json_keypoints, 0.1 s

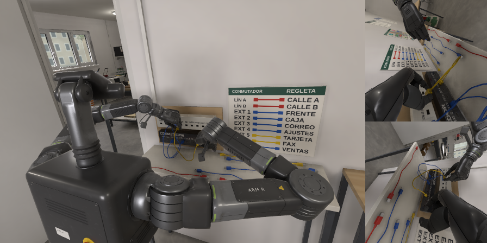R 460 -201 1025, 60 -22 -77, 34 94 0, 9, tips 15 30 124, 16 64 125, 6 43 74, -10 40 66, -22 39 60. L 566 10 1066, 62 -1 -79, 1 100 -1, 2, tips 16 -35 124, 17 -59 126, 7 -45 63, -10 -43 56, -22 -42 51. Base. Camera -258 -414 1456, 84 40 -36, 39 -92 -10
{"right": {"points": [388.1, -174.5, 1116.8, 455.4, -214.3, 1024.6, 465.3, -186.8, 1024.6], "thumb": [15.4, 29.6, 124.4], "index": [15.6, 64.2, 125.1], "middle": [5.9, 43.4, 74.1], "ring": [-10.1, 40.1, 65.7], "little": [-21.8, 38.6, 60.0]}, "left": {"points": [491.9, 11.6, 1160.8, 565.8, 21.4, 1066.2, 565.7, -0.5, 1066.3], "thumb": [15.6, -35.3, 123.8], "index": [16.6, -59.1, 125.8], "middle": [6.8, -45.2, 62.7], "ring": [-9.9, -43.2, 56.0], "little": [-21.9, -41.5, 51.2]}, "base": [0.0, 0.0, 0.000]}

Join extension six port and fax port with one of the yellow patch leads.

{"right": {"points": [388.0, -174.5, 1116.8, 455.5, -214.1, 1024.7, 465.3, -186.7, 1024.7], "thumb": [15.9, 30.0, 124.5], "index": [15.6, 63.3, 125.0], "middle": [6.2, 43.1, 73.7], "ring": [-10.2, 40.3, 65.5], "little": [-21.5, 38.6, 60.0]}, "left": {"points": [525.2, 7.5, 1148.3, 598.5, 16.8, 1053.2, 598.3, -3.2, 1053.3], "thumb": [17.3, -50.0, 118.9], "index": [18.7, -43.7, 119.9], "middle": [6.8, -45.2, 62.8], "ring": [-10.0, -43.4, 55.6], "little": [-21.6, -41.5, 51.2]}}
